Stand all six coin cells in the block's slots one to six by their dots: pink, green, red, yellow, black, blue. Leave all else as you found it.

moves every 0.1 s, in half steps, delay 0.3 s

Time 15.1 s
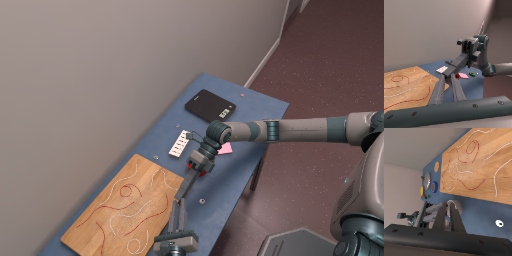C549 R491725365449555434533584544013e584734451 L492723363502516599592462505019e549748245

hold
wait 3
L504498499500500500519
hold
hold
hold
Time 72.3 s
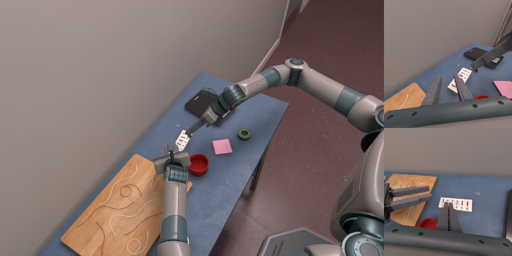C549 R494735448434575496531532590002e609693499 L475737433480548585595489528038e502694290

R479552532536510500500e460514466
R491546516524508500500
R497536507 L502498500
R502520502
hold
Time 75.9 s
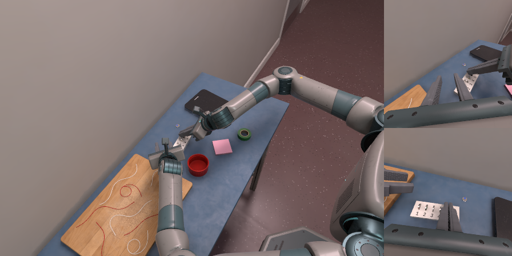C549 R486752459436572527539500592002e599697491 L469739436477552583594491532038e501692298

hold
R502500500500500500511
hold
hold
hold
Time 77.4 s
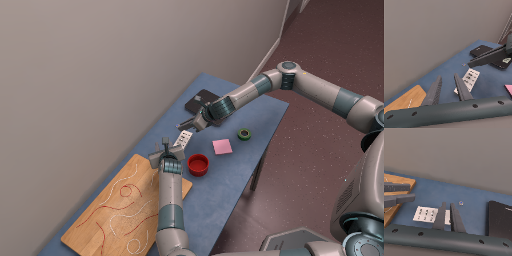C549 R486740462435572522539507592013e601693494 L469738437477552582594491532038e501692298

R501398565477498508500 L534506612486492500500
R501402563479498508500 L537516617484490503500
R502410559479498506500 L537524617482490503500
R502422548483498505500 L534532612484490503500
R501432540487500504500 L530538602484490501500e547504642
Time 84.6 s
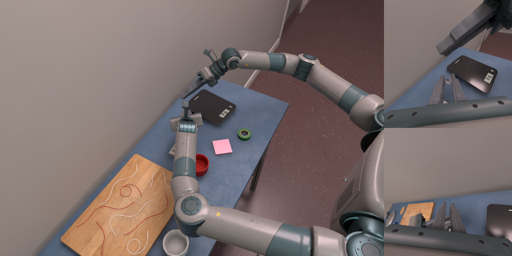C549 R488716483423560479534567566013e623693506 L492734478496551586598486512019e506692335

R503536481465504508500 L481508440531538493500
R500532476465504508500 L490526467529536493500
R497526470465504506500 L502524498525532494500
R494520467470502505500 L510508521517522495500
R494516465478500504500 L513498526
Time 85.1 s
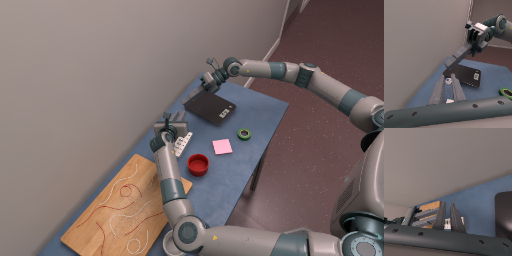C549 R488724480420549466531583547013e627705506 L487726467521535591597482484019e507708327

R494510467489500504500 L511492518
R495508470
R496502478
hold
hold
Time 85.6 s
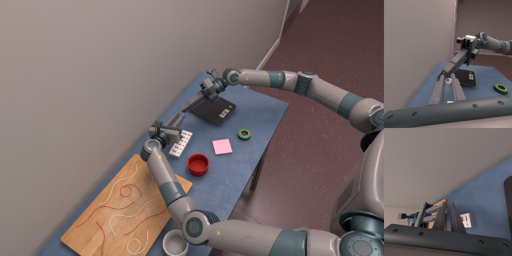C549 R487729475418539459529591530013e628713503 L488728469536523591593481468019e512716337

L502498498
hold
hold
R502498498500500500487
hold
R502498498
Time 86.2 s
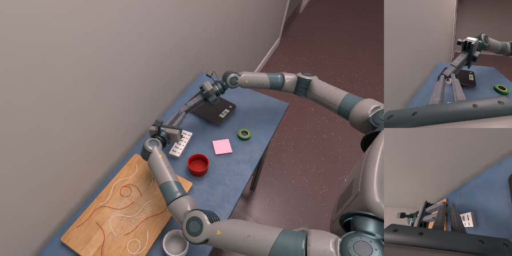C549 R487730472417538459528591529013e627714503 L488728470536523591593481468019e512715338

hold
hold
hold
L502496498500500500519
hold
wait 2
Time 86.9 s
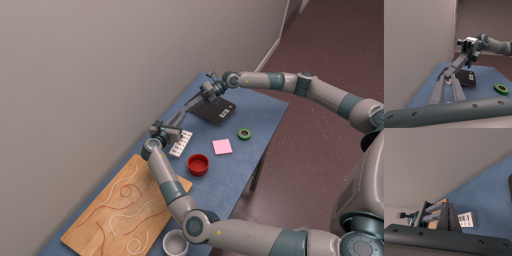C549 R487730472417538459528591529002e627714503 L488728470536523591593481468019e512715338

R502494502 L500500490
R506490513504500499500 L496506476500498500500
R508486523512500498500 L489500459496492501500
R510488525525498494500 L481472450492482501500
R511496516539498489500 L475436450488472502500
R508506501547498488500e481442509 L472402454484464501500
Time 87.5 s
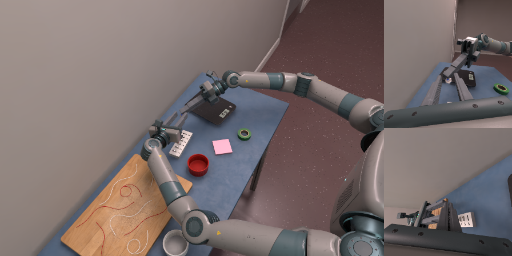C549 R487730473417539459528591530002e627714503 L488728469536523591593481468038e512716337

R506516487549498487500 L470382458482460501500
R504522477549498487500 L471372460482458501500
R504524475549498487500 L470376455480458501500
R501524473551498487500 L467382441480458500500
R501522473551498487500 L462400423480456500500
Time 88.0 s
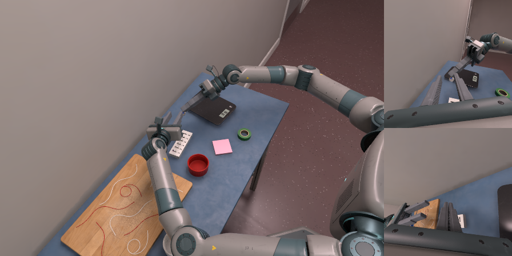C549 R488730476421553469533579551002e626705506 L482716460517532593597480489038e504704319

R503522471549498487500 L460428401480456500500e503382424
R503522471549498487500 L462466387480456500500e507416424
R503526473549498487500 L467510382480456500500
R501526471549498487500 L476548388480456500500
R502528475551498487500 L484578397480456501500
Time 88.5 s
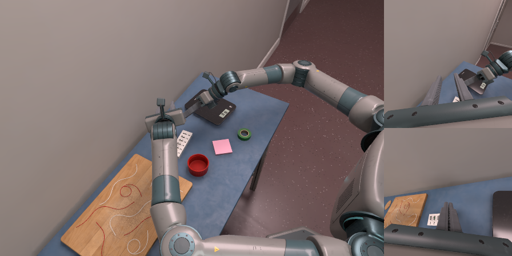C549 R488735471426567489537554576002e619698504 L475694448489545589596482521038e501671304

R500528478551498487500 L490594408480458501500
R501530484549498487500 L494606418480458501500e499530484
R502532487543498490500e449492466 L497608425480458501500e498532500
R503532495529500493500 L501608435480458501500
R504526499516500497500 L502600443482462501500
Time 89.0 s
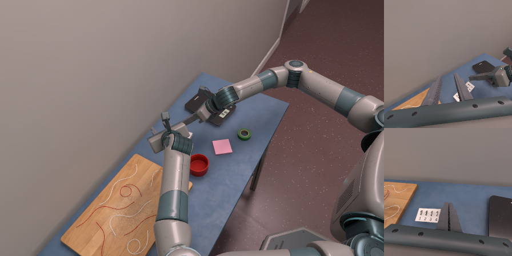C549 R489742465433573513539521590002e609695498 L470704425463556574585488552038e502667290

R504518499 L504588453484466501500
R502508500502500500500 L504570463486474500500
L504550475490482500500e497518527
L503530483494488499500e499508518
hold
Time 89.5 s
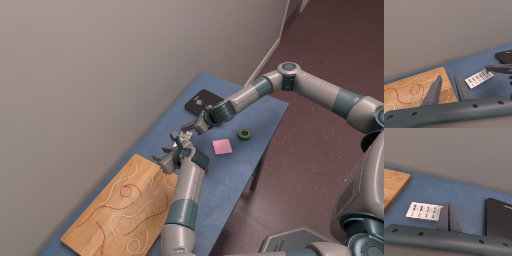C549 R489748464436572527539501592002e602695494 L469727411444565551566497576038e501676292

R504500499
hold
hold
L502498500
hold
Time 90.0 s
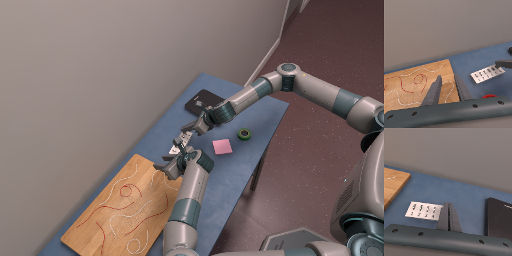C549 R489748464436572527539500592002e602695494 L469733408441567545560500580038e501677294

hold
R502498502 L502498502
R503498504 L503500504
hold
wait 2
R502502500
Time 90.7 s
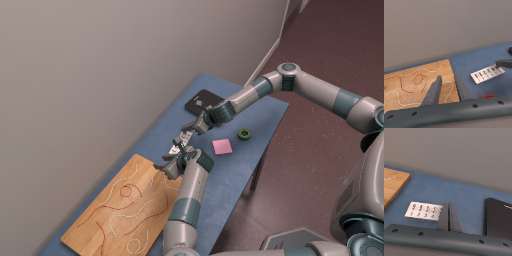C549 R489748464436572527539500592002e602695494 L469733409441567545560500580038e501677294

R502506502500498500500
R502508502
R502506502
R502504498
R501502496
hold
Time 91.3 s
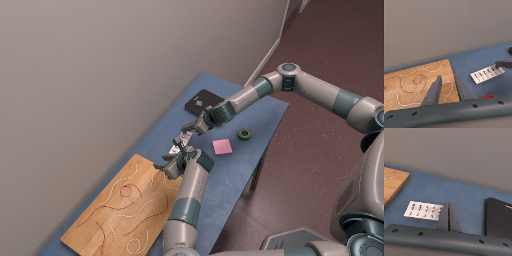C549 R489749465436572527539500592002e603696494 L469733409441567545560500580038e501677295

R502500498
R502500502
R505502503
hold
hold
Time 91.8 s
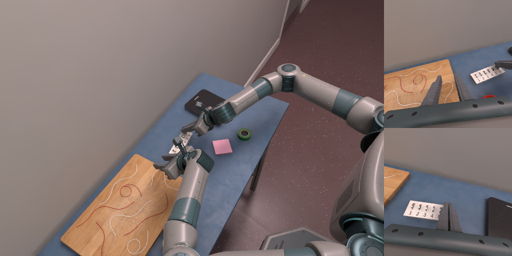C549 R489750464436572527538500592002e602697494 L469733409441567545560500580038e501677295

R502500500
hold
hold
R502502498
R502504498
R502508498
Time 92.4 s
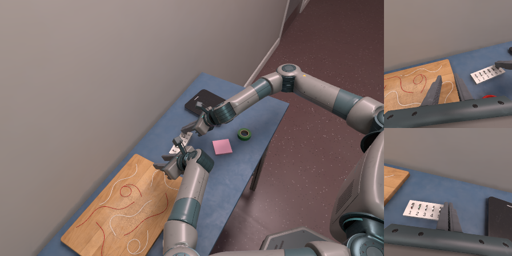C549 R489751465436572526538500592002e603697494 L469733409441567545560500580038e501677295

R502508498
hold
hold
R502500500500500500511
hold
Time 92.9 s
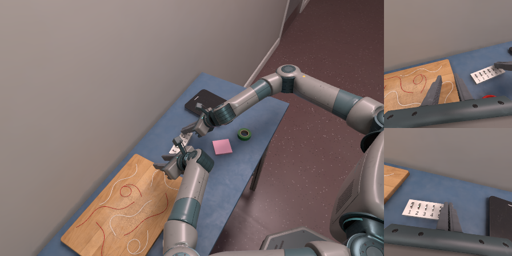C549 R489752464436572527538500592002e603698494 L469733409441567545560500580038e501677295

R502496500
R502482500
R504464499
R517444503501498504500
R534432506503498506500e526466524
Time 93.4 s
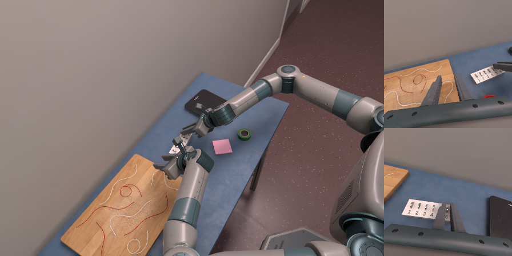C549 R489753464436572527538500592013e603698494 L469733409441567545560500580038e501677295

R559430510503496508500e547464536
R577432513503496508500
R584444514503496506500
R575452513501496506500
R556466508
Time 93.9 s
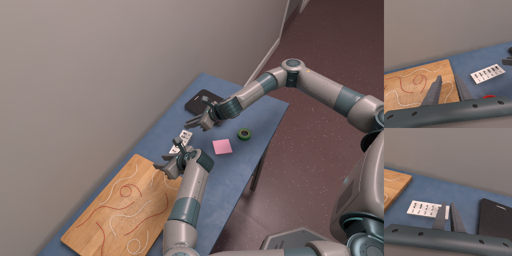C549 R494741465433569527537500593013e607693498 L469733409441567545560500580038e501677295

R541476505500498502500
R525486502
hold
hold
hold
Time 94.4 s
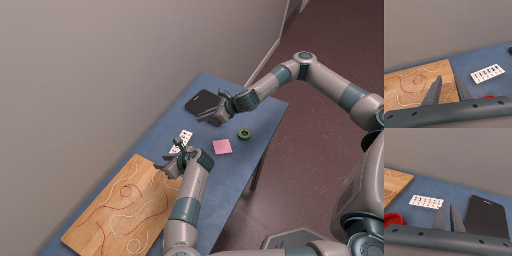C549 R508733468430567526535500594013e620689505 L469733409441567545560500580038e501677295

hold
hold
hold
hold
R502496498
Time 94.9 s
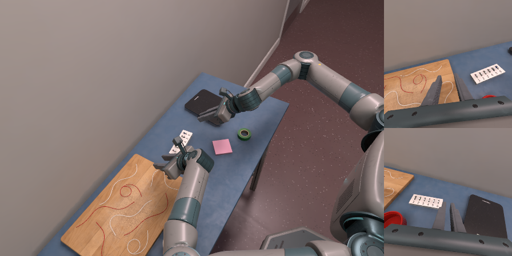C549 R508733468430567526535500594013e620689506 L469733409441567545560500580038e501677295

hold
hold
R502498498
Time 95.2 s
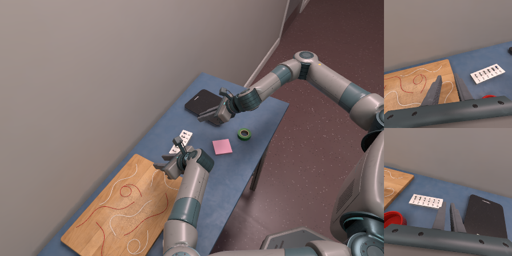C549 R508733468430567526535500594013e620689506 L469733409441567545560500580038e501677295

done
